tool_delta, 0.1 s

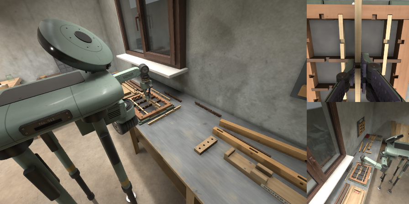R -110 560 1004, 0 100 -1, -83 0 -55, 9. Base. Camera 672, -6 52 85, 99 12 0

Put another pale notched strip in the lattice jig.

R446499512500499500491 B500500500
